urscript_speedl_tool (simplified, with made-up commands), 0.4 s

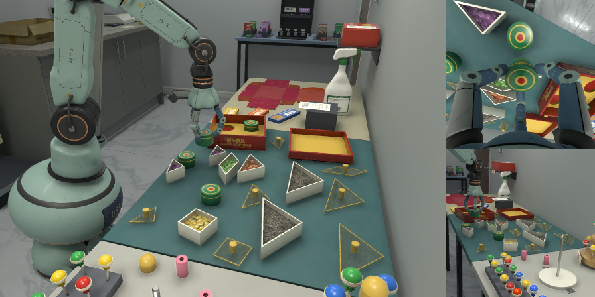R -60 428 980, -1 100 -1, 42 1 91, 52, tips 0 -33 147, 30 17 146, -30 17 146. Base. Camera 537, 0 44 90, 100 0 0

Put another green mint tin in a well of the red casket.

speedl(in_tool([0.023, 0.266, 0.000, 0.00, -0.01, 0.72]), a=5)
rq_move(189)
set_thumb([0.000, 0.000, 0.000])
set_index([0.000, 0.000, 0.000])
set_middle([0.000, 0.000, 0.000])
set_base([0.000, 0.000, 0.000])
